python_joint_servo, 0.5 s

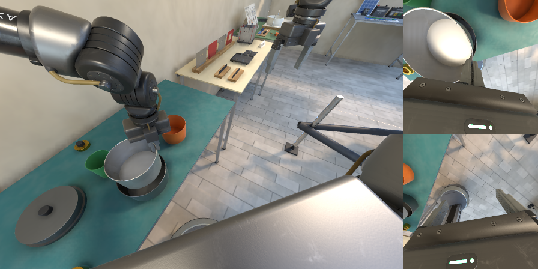R joints -26 147 26 92 -72 48 127, 493 -430 348, 0 0 -100, 0 -100 0, 110. L joints 123 5 -106 117 -67 26 31, 406 52 192, -1 7 -100, 17 -98 -8, 4. Torso joints 689. Base. Camera 123 -23 559, 61 -18 -77, -29 -96 0
right.servo_j([-0.455, 2.559, 0.456, 1.607, -1.261, 0.838, 2.211])
right.gripper.move(0.110)
left.servo_j([2.147, 0.085, -1.854, 2.033, -1.174, 0.454, 0.536])
left.gripper.move(0.004)
torso.move(0.689)
base.move(0.000, 0.000, 0.000)

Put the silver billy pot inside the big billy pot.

left.servo_j([2.043, 0.064, -1.904, 2.057, -1.158, 0.325, 0.563])
left.gripper.move(0.000)
